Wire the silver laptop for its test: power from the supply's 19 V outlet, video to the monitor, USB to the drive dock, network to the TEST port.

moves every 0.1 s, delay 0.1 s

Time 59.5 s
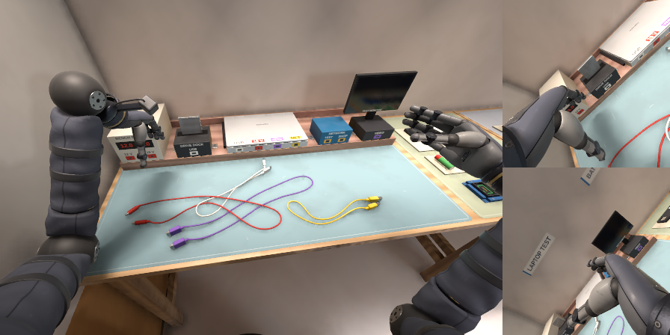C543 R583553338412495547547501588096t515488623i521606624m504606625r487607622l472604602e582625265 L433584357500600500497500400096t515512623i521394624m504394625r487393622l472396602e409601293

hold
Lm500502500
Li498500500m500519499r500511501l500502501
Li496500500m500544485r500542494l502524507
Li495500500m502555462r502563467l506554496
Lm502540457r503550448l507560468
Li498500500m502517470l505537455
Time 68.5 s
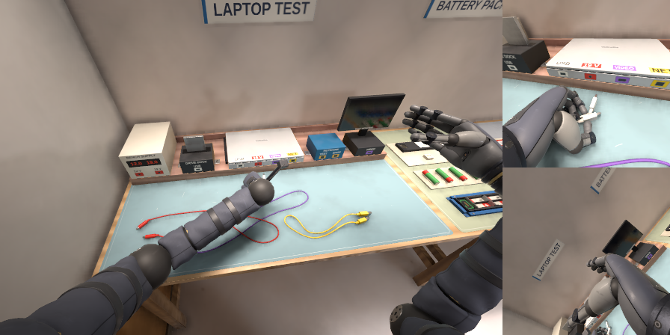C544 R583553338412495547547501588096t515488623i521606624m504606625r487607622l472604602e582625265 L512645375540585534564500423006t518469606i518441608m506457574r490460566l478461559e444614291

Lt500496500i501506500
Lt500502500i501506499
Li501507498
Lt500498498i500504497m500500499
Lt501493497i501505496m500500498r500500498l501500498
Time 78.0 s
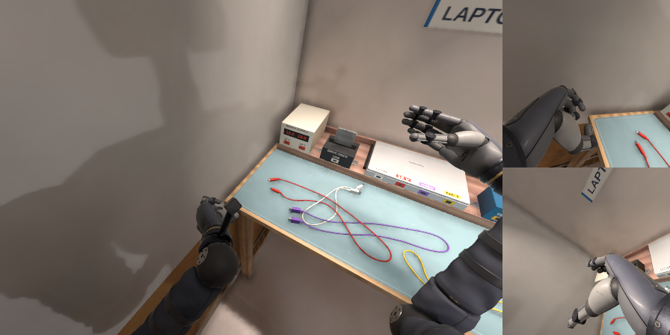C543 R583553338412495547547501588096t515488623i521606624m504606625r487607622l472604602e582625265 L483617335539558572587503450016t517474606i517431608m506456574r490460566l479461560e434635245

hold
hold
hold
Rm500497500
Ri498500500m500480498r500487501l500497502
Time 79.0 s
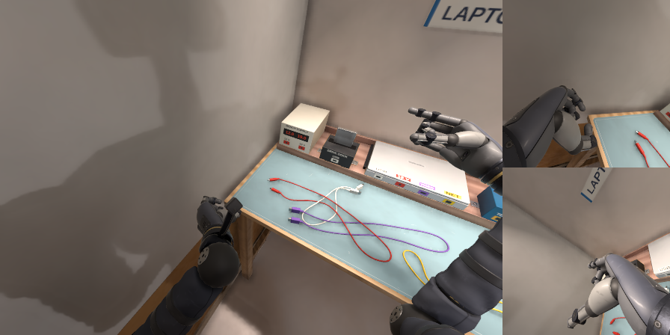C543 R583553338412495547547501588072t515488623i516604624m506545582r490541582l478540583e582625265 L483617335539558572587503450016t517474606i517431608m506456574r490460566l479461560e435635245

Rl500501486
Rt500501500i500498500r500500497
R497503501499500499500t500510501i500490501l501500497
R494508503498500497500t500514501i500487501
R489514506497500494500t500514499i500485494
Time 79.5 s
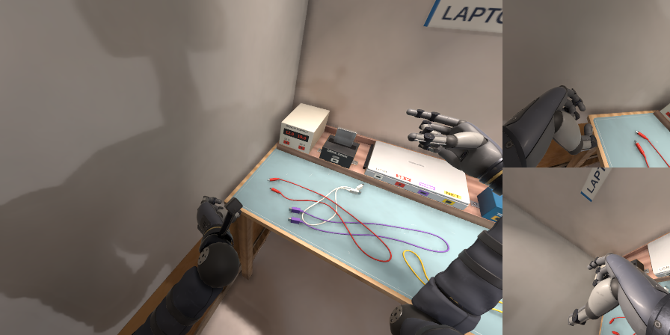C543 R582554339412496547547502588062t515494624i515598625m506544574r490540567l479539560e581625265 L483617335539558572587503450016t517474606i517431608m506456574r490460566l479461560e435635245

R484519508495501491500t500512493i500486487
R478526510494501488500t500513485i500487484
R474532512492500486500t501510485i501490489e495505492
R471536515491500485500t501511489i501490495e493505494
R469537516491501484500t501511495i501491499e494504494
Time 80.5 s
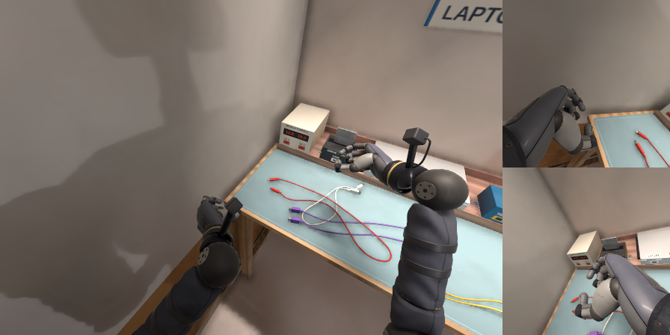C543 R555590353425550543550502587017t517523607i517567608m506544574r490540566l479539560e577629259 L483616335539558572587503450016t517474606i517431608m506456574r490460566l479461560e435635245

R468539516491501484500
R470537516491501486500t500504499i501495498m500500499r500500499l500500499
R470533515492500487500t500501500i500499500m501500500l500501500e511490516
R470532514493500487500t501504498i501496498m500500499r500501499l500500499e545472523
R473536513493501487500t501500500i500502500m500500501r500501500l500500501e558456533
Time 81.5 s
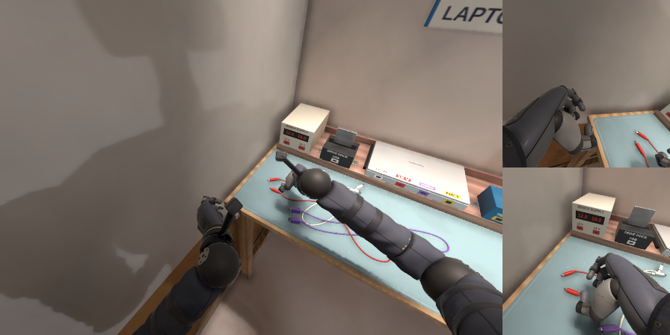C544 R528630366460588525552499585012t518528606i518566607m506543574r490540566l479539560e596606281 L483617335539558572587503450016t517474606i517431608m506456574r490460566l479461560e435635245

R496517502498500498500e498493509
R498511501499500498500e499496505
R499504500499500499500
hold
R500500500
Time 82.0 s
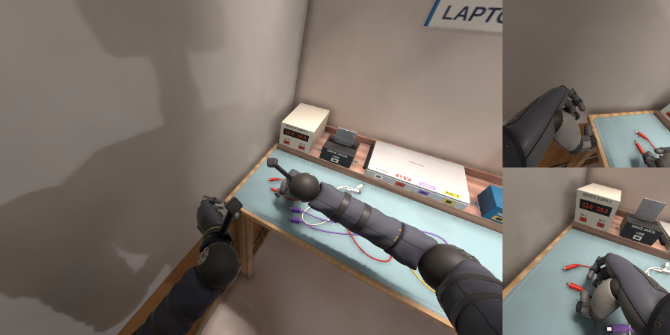C544 R526637367463590523553500585012t518528606i518566607m506543574r490540566l479539559e595602286 L483616335539558572587503450016t517474606i517431608m506456574r490460566l479461560e435635245

hold
R499501500
R497504502e499498502
R495508503e498496505
R493512505e496494507
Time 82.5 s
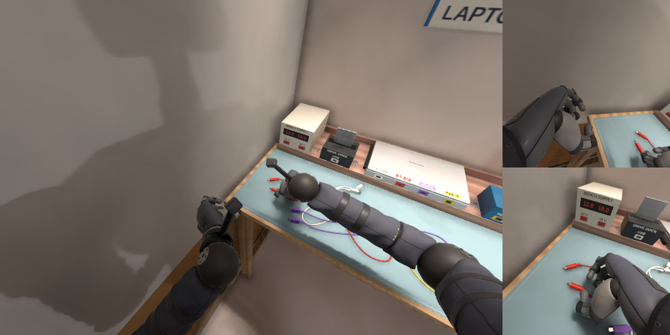C543 R525638368463590523553500585012t518528606i518566607m506543574r490540566l479539559e595602287 L483616335539558572587503450016t517474606i517431608m506456574r490460566l479461560e435635245

R493515505e495494508
R494515504e497494507
R497513502e499496505
R499509501e500496503
R500506500e500497502
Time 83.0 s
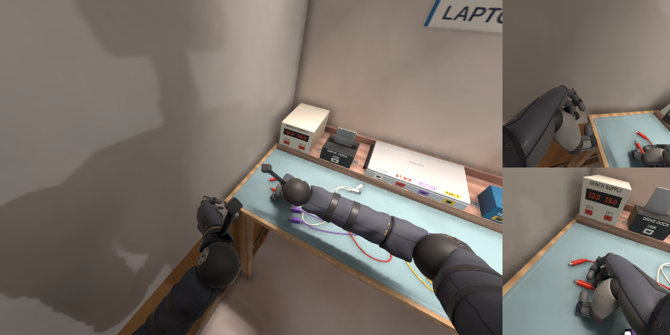C544 R523645370463590523553500585012t518528606i518566607m506543574r490540566l479539559e593599290 L483617335539558572587503450016t517474606i517431608m506456574r490460566l479461560e435635245

hold
R501503500500501500500
Rt499499501i499500501
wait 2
R500502499
hold
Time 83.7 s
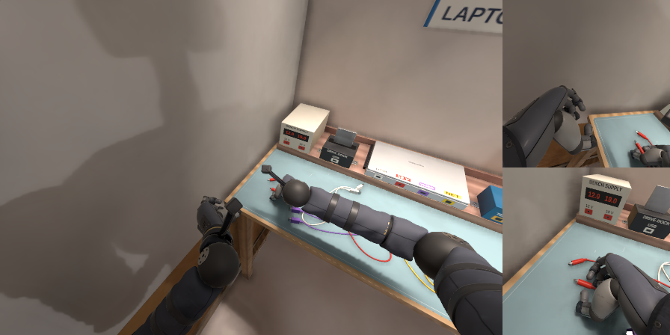C543 R523646370463590523553500585012t517528606i517566608m506543574r490540566l479539559e594598291 L483617335539558572587503450016t517474606i517431608m506456574r490460566l479461560e435635245

hold
Rt500504501i501495501
Ri501495500
R500502500t500504500i501495500
Rt500503500i500494500
R501502501i500495500
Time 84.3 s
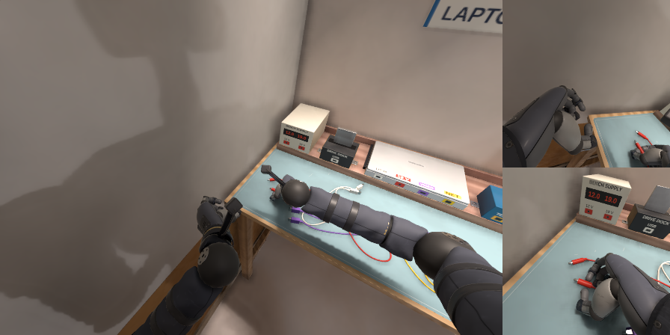C543 R523646370463590523553500585007t518530607i518561608m506543574r490540566l479539559e594599291 L483617335539558572587503450016t517474606i517431608m506456574r490460566l479461560e435635245

Rt500503500i501495500
Rt500503500i501494500
Rt500504500i501495500
Rt500501498i500498498r500500499
Rt500505497i501495496m500500497r500500497l500500498
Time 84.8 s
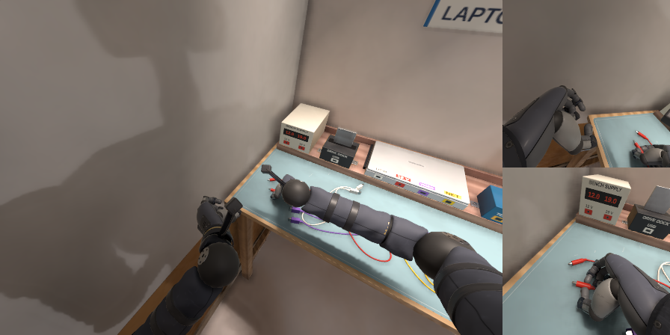C543 R523646370463590523553500585001t518533607i519556609m506543574r490540566l479539559e594598291 L483617335539558572587503450016t517474606i517431608m506456574r490460566l479461560e435635245

Rt500508495i501492494l501500497
Rt500509496m500500497r500500497
R501500500t500509496i501491496m500500497r500500497l501501497
R500497500m500500497
R500493500m500500497r500500497l500500498
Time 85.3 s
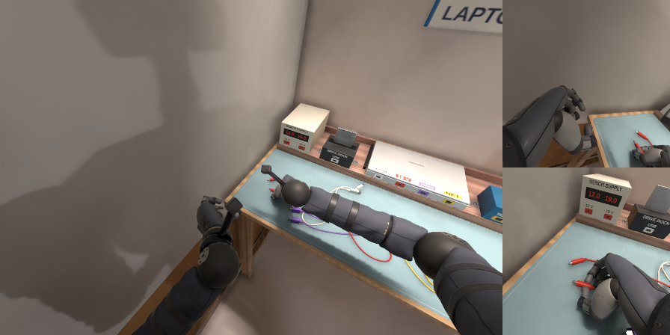C543 R523646370463590523553500585000t518534606i519555608m506544570r491540562l479540555e594599291 L483617335539558572587503450016t517474606i517431608m506456574r490460566l479461560e435635245

R500486500t500506497i501494497m500500497r500500497l500500498
R500481500t500504498i501496498m500500497l500500498
R500479500m500500497r499501498l500501498
R500480500
R500484500m500501498l500501499
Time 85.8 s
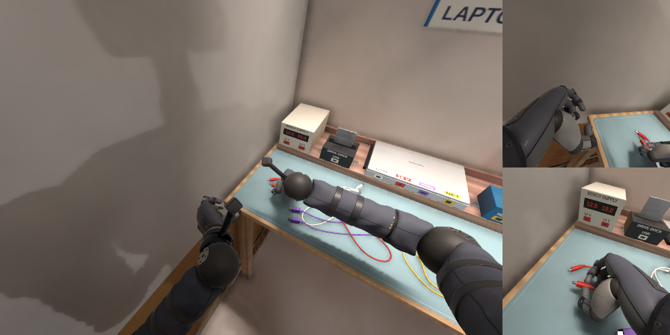C543 R523637370463590523553500585000t518534607i519555608m506544565r490540558l479540552e595596292 L483617335539558572587503450016t517474606i517431608m506456574r490460566l479461560e435635245

R500490500r500501499l500501499
R500495500
hold
Rr500502499
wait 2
R500499501500501501500
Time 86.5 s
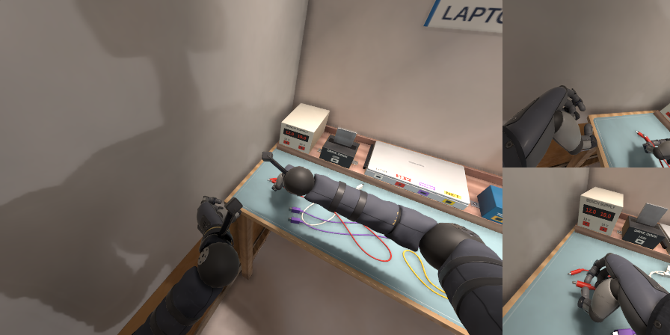C544 R523634370463590523553500585001t518534607i519555608m506545564r490543556l478541551e595594293 L483617335539558572587503450016t517474606i517431608m506456574r490460566l479461560e435635245

R501498502499502503500
R502496502498504505500
R503495503497507507500
R504494505496510509500
R504493507495511511500
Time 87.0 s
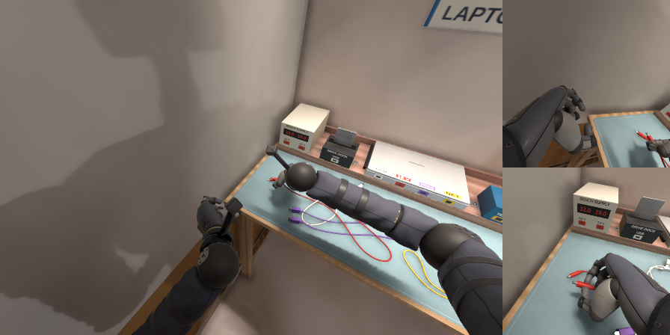C543 R524632371457587523560508580001t518534607i519555608m506545564r490543556l478541551e595594293 L483617335539558572587503450016t517474606i517431608m506456574r490460566l479461560e435635245

R505493508495513512500
R506494508494514512500
R505495508494514512500
R505495508495514512500
R506496508495514512500
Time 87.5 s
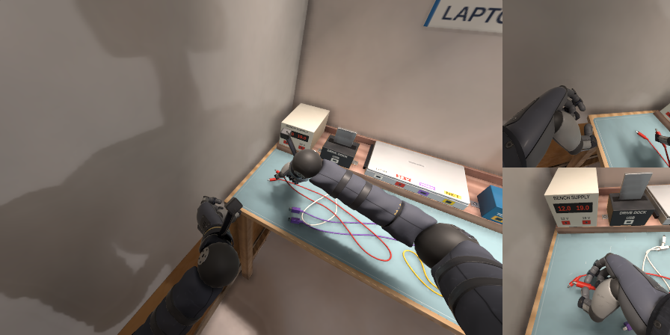C543 R526629375445579527573530562001t518534607i519555608m506545564r490543556l478541551e594595293 L483617335539558572587503450016t517474606i517431608m506456574r490460566l479461560e435635245

R507496508495514512500
R506496508495514512500
R506497508495514512500
R505497509495515512500
R506498509495515511500
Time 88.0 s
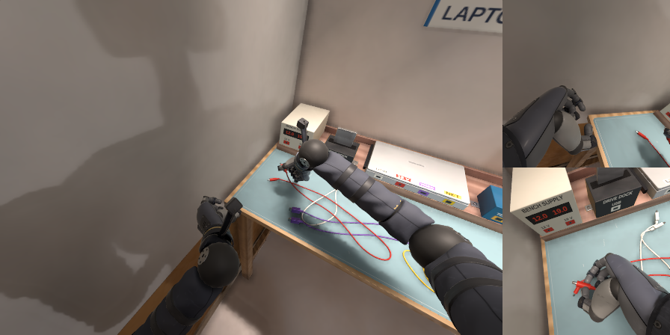C543 R529626380436568536577552538001t518534607i519555608m506545564r490543556l478541551e592596293 L483617335539558572587503450016t517474606i517431608m506456574r490460566l479461560e435635245

R506498509495515511500
R506498509495515511500
R506499510496515511500
R507500511496515511500
R506501510496515512500e491505501
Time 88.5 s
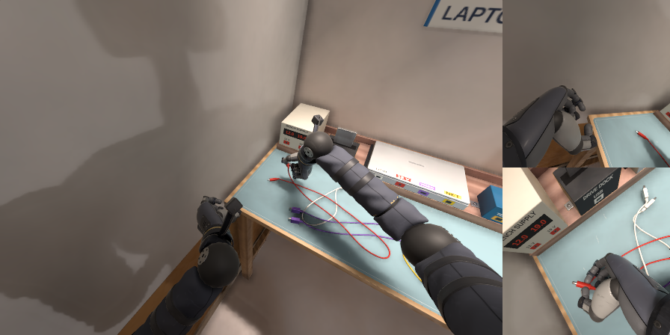C543 R532625386435559548571569512001t518534607i519555608m506545564r490543556l478541551e589597294 L483617335539558572587503450016t517474606i517431608m506456574r490460566l479461560e435635245

R506501510496515511500e490506501
R507503511496516511500e491504501
R507503512497516511500
R507503512497516511500
R507503513497515511500
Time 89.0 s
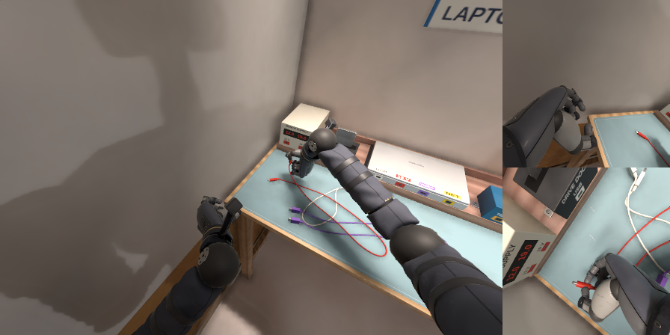C544 R536626392439549563555583488001t518534607i519555608m506545564r490543556l478541551e584599295 L483617335539558572587503450016t517474606i517431608m506456574r490460566l479461560e435635245

R507504513498514510500
R508505513498514509500
R508507514498513508500
R509508516499511507500
R510510516500508505500
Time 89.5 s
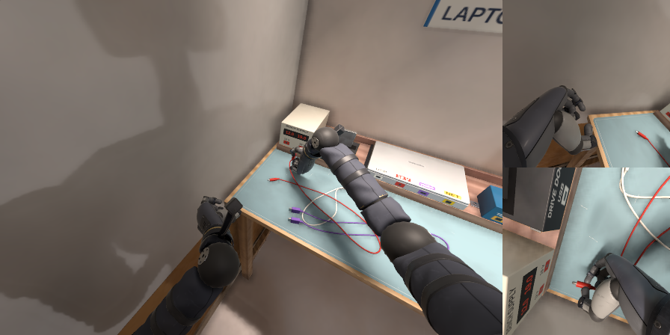C543 R540629400449542575534590473001t518534607i519555608m506545564r490543556l478541551e580599297 L483617335539558572587503450016t517474606i517431608m506456574r490460566l479461560e435635245

R511510516500505504500
R509507514500503502500
R507503511
R504502506
hold
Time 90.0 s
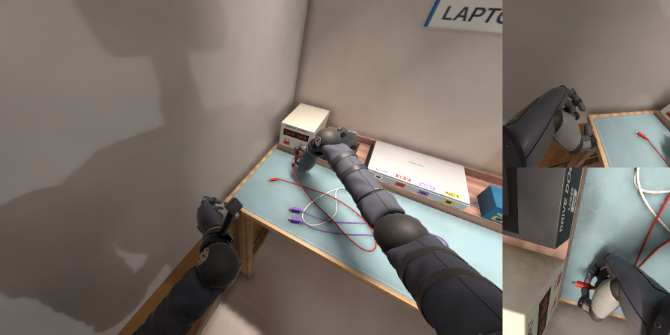C544 R545633408452540578528591470001t518534607i519555608m506545564r490543556l478541551e576596300 L483617335539558572587503450016t517474606i517431608m506456574r490460566l479461560e435635245

hold
hold
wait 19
R501499503
R502499505500501500500
R502500506
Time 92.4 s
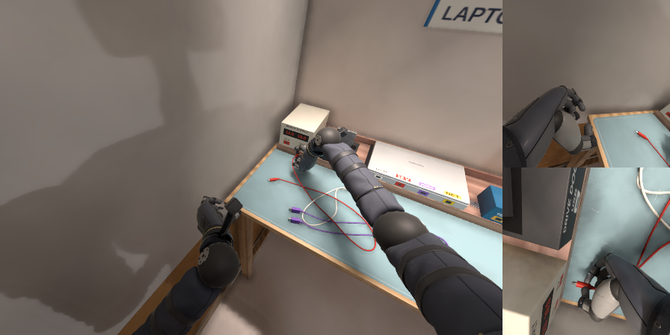C543 R546632409453540578528591470001t518534607i519555608m506545564r490543556l478541551e576595301 L483617335539558572587503450016t517474606i517431608m506456574r490460566l479461560e435635245

R503500506500502500500
R503499507
R503499507500501500500
R502500505500501500500
R502500504e501494503
